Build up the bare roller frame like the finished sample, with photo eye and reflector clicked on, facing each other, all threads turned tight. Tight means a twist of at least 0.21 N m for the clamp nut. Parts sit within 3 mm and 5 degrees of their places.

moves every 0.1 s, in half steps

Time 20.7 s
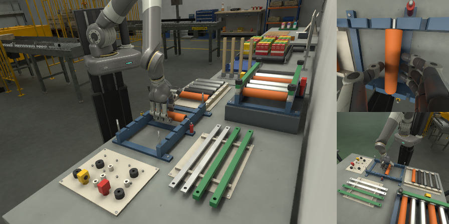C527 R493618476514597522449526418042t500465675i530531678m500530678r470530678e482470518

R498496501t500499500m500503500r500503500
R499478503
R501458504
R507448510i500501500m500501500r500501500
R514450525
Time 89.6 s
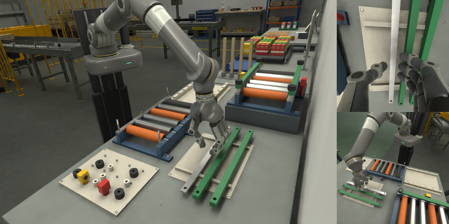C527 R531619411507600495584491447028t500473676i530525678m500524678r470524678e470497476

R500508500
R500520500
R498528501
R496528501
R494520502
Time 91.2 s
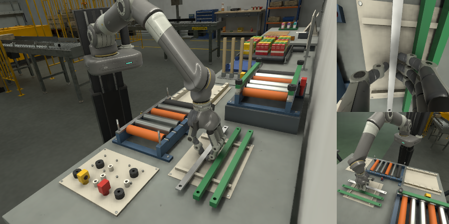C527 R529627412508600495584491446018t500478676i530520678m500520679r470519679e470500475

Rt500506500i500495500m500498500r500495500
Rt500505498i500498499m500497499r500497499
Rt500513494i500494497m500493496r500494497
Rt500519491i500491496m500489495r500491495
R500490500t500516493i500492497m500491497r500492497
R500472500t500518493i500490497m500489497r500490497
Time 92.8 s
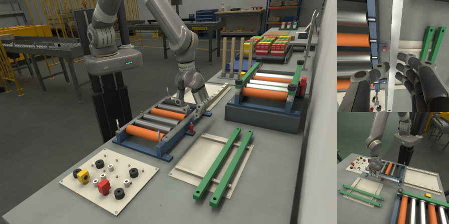C527 R520601446509599493584489447014t500480676i530519678m500518678r470518678e460465496

R480468563
R485478545
R493488525
hold
R499498503
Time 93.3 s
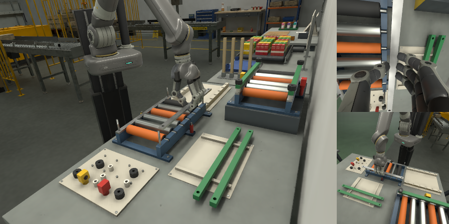C527 R517597454509599494584489447014t500480676i530519678m500518678r470518678e457458503

hold
hold
R485506507503498501500
R471514515503496501500
R471518515
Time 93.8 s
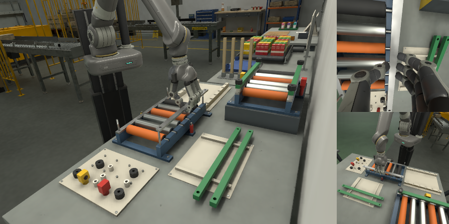C527 R513599456508600495585491448014t500480676i530519678m500518678r470518678e456457502

R481516512501498502500
R492518507
R499516503
R500508500
hold
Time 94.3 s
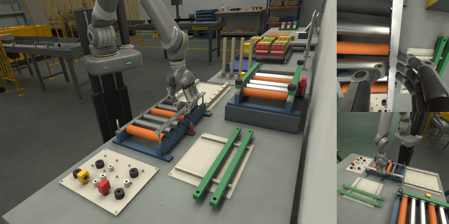C527 R512603458507600496585492448014t500480676i530519678m500518678r470518678e457459501

hold
R499512498
R499524498
R500524500
R500516500
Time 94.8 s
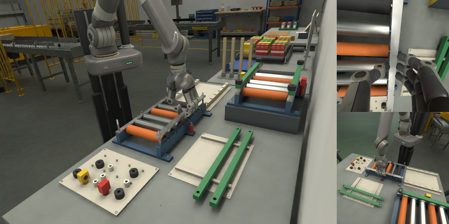C527 R512607457507600496585492448014t500480676i530519678m500518678r470518678e459461500

Rt500519492
hold
hold
R498514501
R498528501
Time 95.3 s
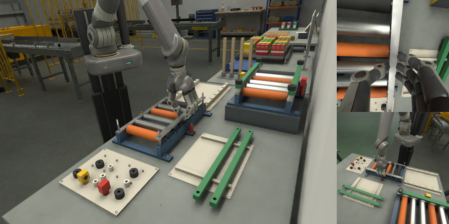C527 R511610457507600496585492448014t500480676i530519678m500518678r470518678e460462499

R500532500
R500528500
R501522502
R500514500499500498500
R500506500
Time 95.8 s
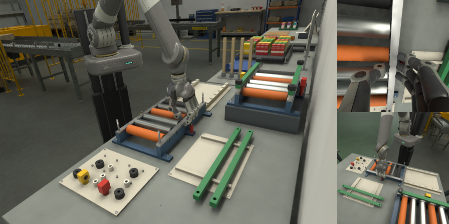C527 R512616457508600496585491448014t500480676i530519678m500518678r470518678e462466496

R498500501
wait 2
R499500498t500514494i500492497m500491496r500492497
Rt500505498i500497499m500497499r500497499
Rt500499500i500501500m500501500r500501500
Rt500498500i500502500m500502500r500502500
Rt500497500i500504500m500503500r500504500
Rt500496500i500504500m500504500r500504500
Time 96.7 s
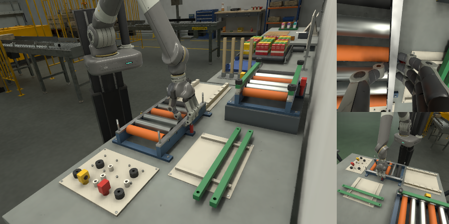C527 R512616457508600495585491448018t500478676i530521678m500520678r470520678e462466496

Rt500494500i500505500m500506500r500505500
Rt500494500i500502500m500506500
Rt500494500i500501500m500506500
Rm500506501
R500498500m500506501
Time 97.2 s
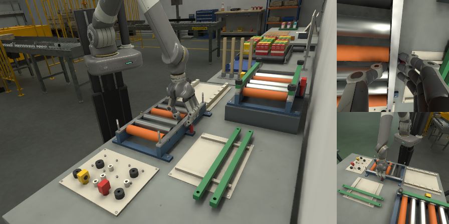C527 R512616457508600495585491448026t500473675i530525678m500523677r470525678e462466496

R500486500
R499472498m500506501
R492464494t500500501m500500501
R484464488t500502500m500497500
R473472473
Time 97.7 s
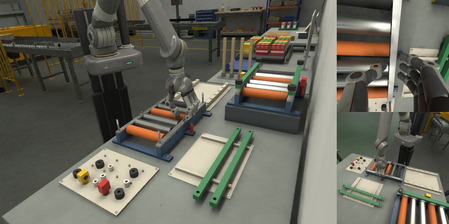C527 R510609456508600495585491448032t500471676i530525678m500527679r470525678e458462498

R463482463t500502500
R465492467
R474496477
R488498489
hold
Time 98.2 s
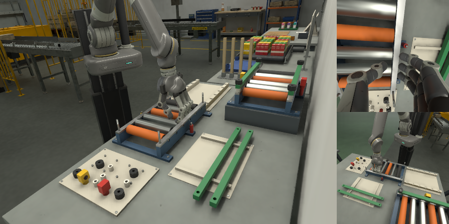C527 R502606449508600496585491448028t500473676i530525678m500525678r470525678e452460495

hold
Rt500497501i500505502m500503501r500505502
Rt500481506i500523504m500518505r500523504
Rt500457506i500557502m500541505r500557502
Rt500442500i500579488m500551501r500579488
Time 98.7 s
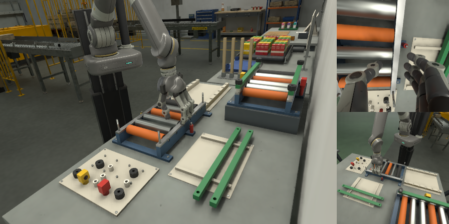C527 R502606449508600495585491448077t500450682i530560684m500550684r470560684e453460495

Rt500450495i500571480m500548495r500570480
Rm500531494r500542481
Ri500519488r500518489
Rt500492497i500513490r500512491
Rt500496499r500510492
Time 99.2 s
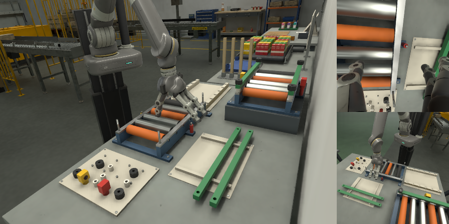C527 R502606449508600495585491448152t500409676i530621660m500590678r470619661e453460495

R497490497t500506499m500492500
R493472490t500512500m500488500
R483460474m500489500r500501499
R469460449t500509499m500490499
R456468428t500508499m500490499
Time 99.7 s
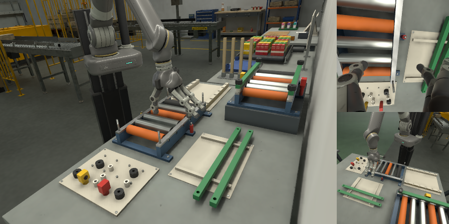C527 R497598441508600495585491449130t500421676i530625657m500575678r470624657e448458496

R450476419503500501500t500507500m500489500
R448486416t500507500m500488500
R448492416501502502500t500507500m500488500
R448498416t500507500m500488500
R448498414t500508500m500488500
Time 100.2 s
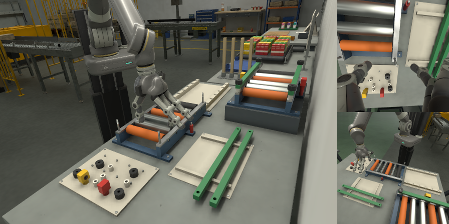C527 R483595418507600497585493448103t500431676i530625657m500557678r470624657e440462486

R448500414501500502500t500508500m500488500
R448502414t500509500m500488500
R448506416t500509500m500488500
R447510416499502503500t500510500m500488500
R447518416t500510500m500488500
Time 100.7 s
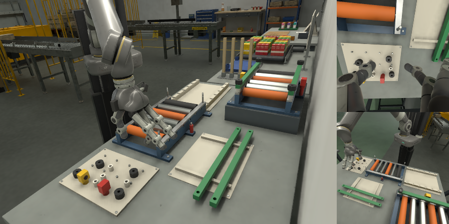C527 R468597395505600497585495447074t500443676i530625657m500540678r470624657e434472474

R452530419t500509500m500488500
R459546429t500510500m500488500
R466560446t500511500m500489500
R479560465t500512500m500495500
R490548482498500501500t500512500m500496500
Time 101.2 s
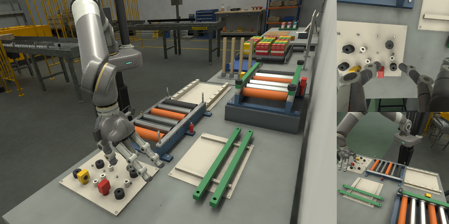C527 R459609380505600498585495447047t500456676i530625657m500526678r470624657e431488462

R499530496t500513500m500498500
Rt500513500
R501502502t500505500
Rt500506498i500498501m500490497r500498502
Rt500504500i500499500m500499500r500501500
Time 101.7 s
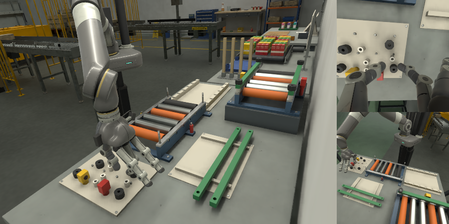C527 R458613379504600497585495447027t500470676i530623658m500520677r470624657e431491461

Rt500506498i500499500m500494498r500499501
Rt500511497i500495504m500488496r500495504
R500510500t500501500i500501499m500501500r500499500
R500530500t500500501i500502499m500507502r500504496
R502546499r500507494
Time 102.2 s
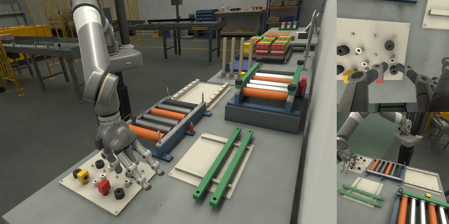C527 R458618380504600497585495447021t500475675i530624657m500520677r470619662e431493460

R502550499
R500544500
R498534501
R500522500
hold
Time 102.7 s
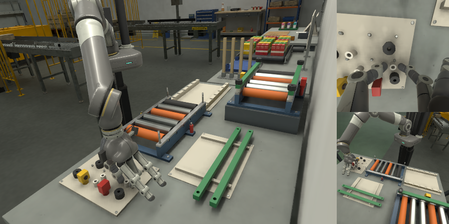C527 R459627379504600497585495447026t500474676i530625657m500523678r470624657e432499458

hold
hold
Rt500504500m500496500
Rm500495500
Rt500504500
Rt500504500m500495500
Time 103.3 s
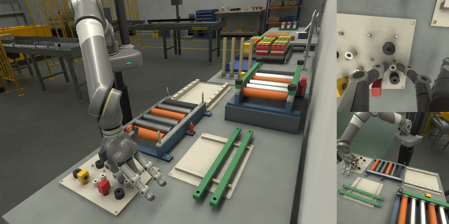C527 R459627380504600497585495447018t500477676i530625657m500519678r470625657e432499458

Rt500501500m500499500
Rt500506498i500498501m500491497r500498501
Rt500512495i500495504m500482492r500495504
Rt500516494i500493506m500476489r500491507
R500496500i500492506m500478490r500492506
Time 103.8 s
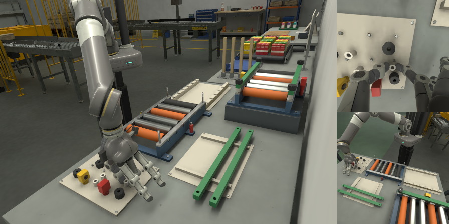C527 R459627380504600497585495447012t500480675i530620661m500516677r470614666e432499458

R500480500i500492506r500495504
R500460500i500492506r500498501
R502438508t500508497i500492505m500486495r500499500
R507424517t500504499i500492505m500492498r500499501
R520420536i500492505m500491497r500495503
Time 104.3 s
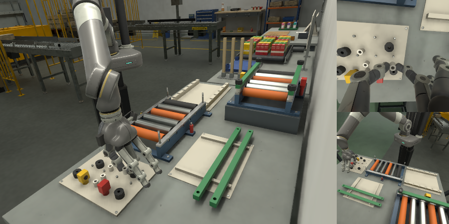C527 R460612382505600496585494447013t500480675i530607670m500516678r470609670e432490462

R529426558t500506498i500492505m500488496r500494504
R535440577t500508497i500492505m500487495r500496502
R540456588t500509497i500493504m500486495r500498501
R540472594t500510496m500485494r500499500
R539482597t500511496m500484493r500497501
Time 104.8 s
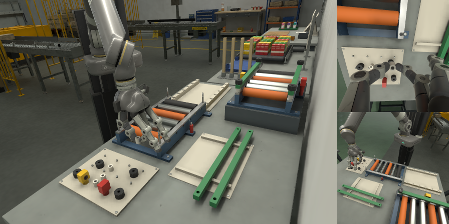C527 R470599404505600496585494447012t500480675i530598675m500516677r470603673e435470476

R537488597t500509497m500487495
R535490600t500510497i500499500m500485494r500496502
R533492601t500509497m500486495r500495502
R532492601i500499500
R530492602i500498501m500487495
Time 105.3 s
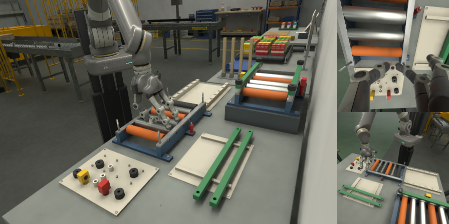C527 R480597432505600496585494447012t500480675i530596676m500516678r470596676e439458491

R528492602t500508497r500498501
R523492602m500488495
R521494602t500507498i500499500m500489496
R521494602
R520492605
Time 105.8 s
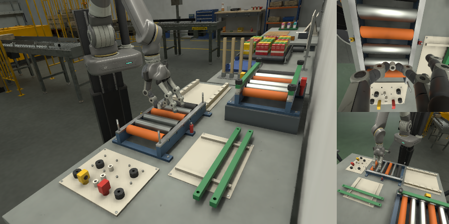C527 R487595460505600496585494447012t500480676i530594677m500516678r470595676e441449506

R518492603m500490496
R516492604t500506498
R514494605m500491497
R512494605
R512492605
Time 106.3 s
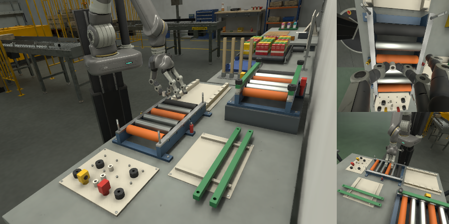C527 R491593489504600496585494447012t500480676i530594676m500516678r470594676e441443521

R510492606m500491497
R507494605t500505498m500492497
R505494603
R504494601
R502494594
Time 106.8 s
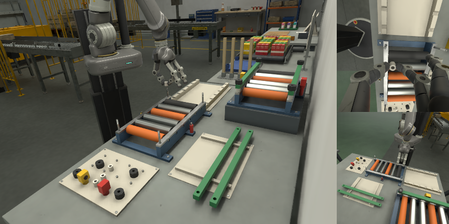C527 R493591515505600496585494447013t500480676i530594676m500516678r470594676e439439534

R499496571
R500496548
R501498523
R500500506
hold
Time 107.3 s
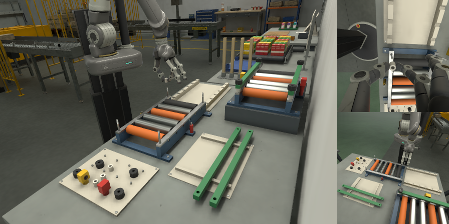C527 R493590527504600497585494447013t500480675i530594676m500516678r470594676e437439538

hold
R500518500503500501500
R501534502
R503538501
R501532502
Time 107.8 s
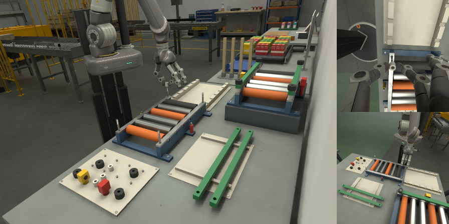C527 R494597527503600498585496447013t500480675i530594676m500516678r470594676e443441535

R498528501
R498528501
R500534500500500500500
R500540500
R500540500i500501500m500493497r500501500
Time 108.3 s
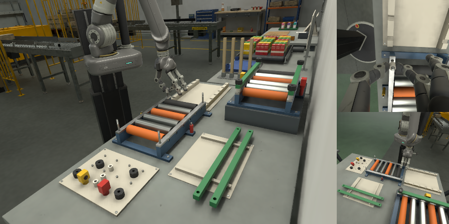C527 R494607527503600498585496447013t500480675i530594676m500516678r470594676e454445533

R498538501m500492497
R498528501m500491497
R500516500t500506498r500499500
R499508498t500505498i500499500
hold
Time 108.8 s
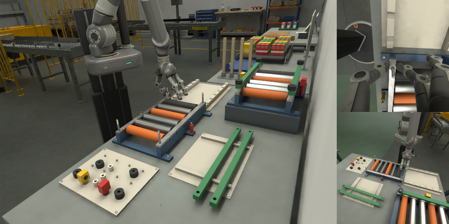C527 R494612527504600498585496447012t500480675i530595676m500516678r470594677e461449532

Rt500506498
Rm500490496
Rt500505498m500492497
Rt500502499m500497499
Rt500499500m500501500
Rt500498500m500502500
Rt500496500m500503500
R500500500t500495500m500504500
Rt500496500
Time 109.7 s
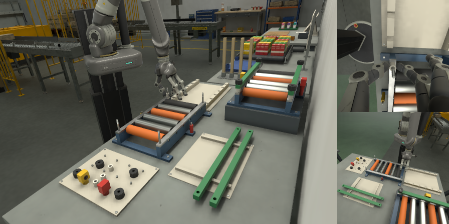C527 R493612527503600498585496447019t500477675i530594676m500519678r470594676e461449532

Rt500498500i500514493m500504500r500515492
R500496500i500520489r500517491
R500478500i500522486r500517490
R499458498i500516489r500516489
R499438490i500512491r500514489
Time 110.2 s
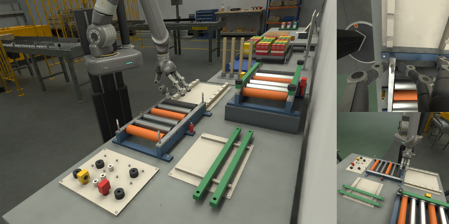C527 R494608527504600498585496447025t500475675i530616664m500523678r470613666e456446533

R499430475i500508494
R499448450501498502500r500506495
R500472425501496502500i500502498
R500490406501492502500
R497498396500488500500
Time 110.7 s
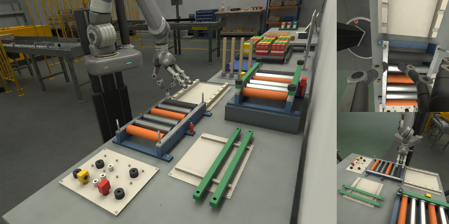C527 R493596511503600498587496450025t500475675i530623659m500523678r470624657e443442528

R490500394500484500500i500503497
R488498395500482500500
R486500395498482501500
R482500395498482501500
R478500396498482501500
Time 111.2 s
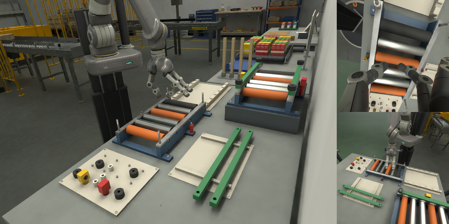C527 R490596485504600499593496464025t500475675i530622659m500523678r470624657e440445514

R474500397500482500500
R468500399499480498500
R467500399497480499500
R463500403498482501500
R459500404500482500500
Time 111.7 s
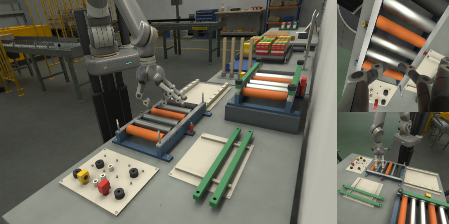C527 R480596454504600500599496483025t500475675i530622659m500523678r470624657e434450500

R455500403500480500500
R451500404497480499500
R449500409497482499500
R445500412500482500500
R442502413500482500500
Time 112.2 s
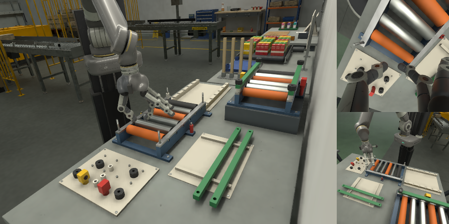C527 R467596429505600501600495502025t500475675i530622659m500523678r470624657e425457487

R438506415498482501500
R435514418497482499500
R434524422497482499500
R436540430500486500500
R441554439500490500500
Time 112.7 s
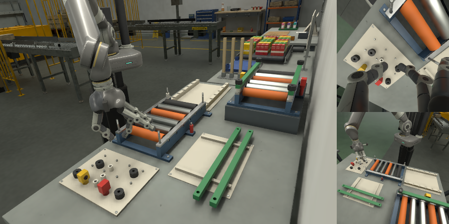C527 R450600409505600502598495518025t500475675i530622659m500523678r470624657e415468474

R454570454498494501500
R467578468
R483566484
R494546494
R500522500
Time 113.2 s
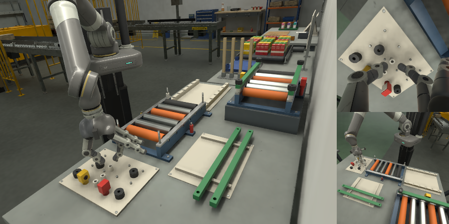C527 R441619400505600502598495521025t500475675i530622659m500523678r470624657e412481465

hold
R501500502
hold
R500502500
R500516500499498498500
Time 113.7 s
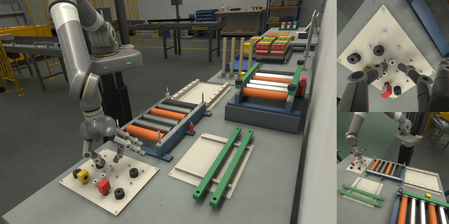C527 R441620400505600501597495522025t500475675i530622659m500523678r470624657e412481464

R501530502
R501534502
R500526500
R500514500t500499501
hold
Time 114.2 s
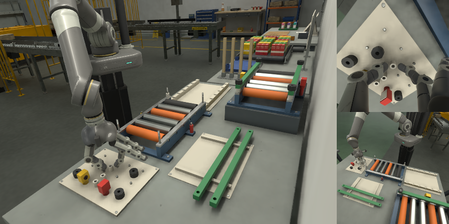C527 R440625400505600501597495522023t500476674i530622659m500523678r470624657e412485462

Rt500497502
hold
R503510501t500496502
R503494501
R503476501t500495503
R500462500t500498501
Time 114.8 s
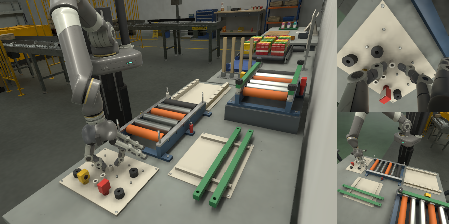C527 R441623400505600501597495522026t500473676i530622659m500523678r470624657e412483463

R498460501t500501500
R500478500t500502499
R500494500
R500500500
hold
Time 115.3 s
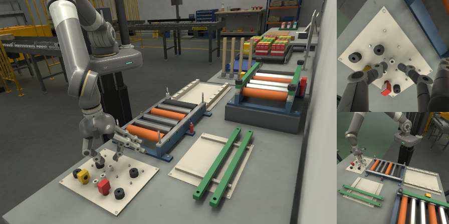C527 R441618400506600501597494522026t500474676i530623659m500523678r470624657e411480465

R500502500
R500514500
R499526498
R499530498
R500530500
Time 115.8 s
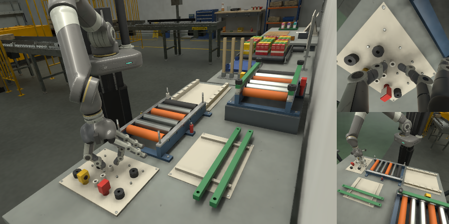C527 R440624400506600501597494522026t500474676i530623659m500523678r470624657e412483463

R501526502
R501520502
R501512502
hold
hold
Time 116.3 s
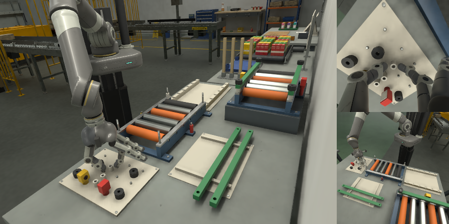C527 R440626400505600501597495522025t500475675i530623659m500523678r470624657e412485462

R503490501502500499500
R503472501
R500460500
R499462503
R500478500
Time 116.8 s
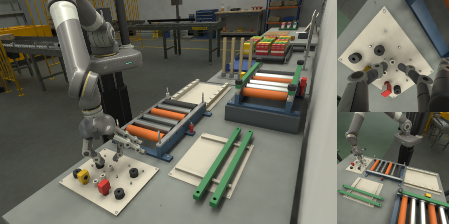C527 R440618400505600501597495522026t500474676i530623659m500523678r470624657e412481465

hold
hold
hold
R500512500
R502526499
